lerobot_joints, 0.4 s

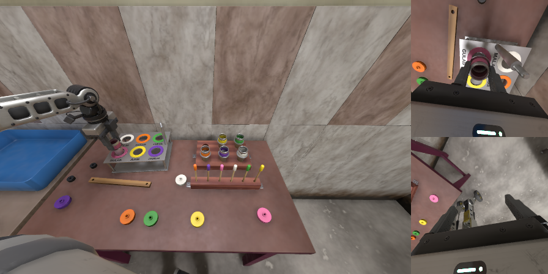R joints 105 101 -93 129 -85 101 -132, 270 -400 1053, 0 0 -100, -34 -94 0, 110. L joints 79 81 -90 88 -91 78 -70, 396 499 936, 0 0 -100, 97 23 0, 40. Torso joints 462. Base. Camera 120 23 1341, 70 21 -68, 28 -96 0
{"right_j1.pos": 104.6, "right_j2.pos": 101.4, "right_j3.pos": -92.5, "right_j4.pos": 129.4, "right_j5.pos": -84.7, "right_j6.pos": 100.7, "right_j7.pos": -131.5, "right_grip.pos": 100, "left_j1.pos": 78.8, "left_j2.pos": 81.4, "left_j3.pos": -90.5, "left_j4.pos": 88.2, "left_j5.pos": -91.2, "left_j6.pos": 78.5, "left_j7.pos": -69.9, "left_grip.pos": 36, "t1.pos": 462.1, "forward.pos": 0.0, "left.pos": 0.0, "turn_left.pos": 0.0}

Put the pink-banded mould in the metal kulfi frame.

{"right_j1.pos": 104.5, "right_j2.pos": 101.5, "right_j3.pos": -92.6, "right_j4.pos": 129.4, "right_j5.pos": -84.7, "right_j6.pos": 100.6, "right_j7.pos": -131.5, "right_grip.pos": 100, "left_j1.pos": 79.1, "left_j2.pos": 79.8, "left_j3.pos": -97.2, "left_j4.pos": 86.6, "left_j5.pos": -90.8, "left_j6.pos": 71.9, "left_j7.pos": -69.8, "left_grip.pos": 26, "t1.pos": 462.7, "forward.pos": 0.0, "left.pos": 0.0, "turn_left.pos": 0.0}
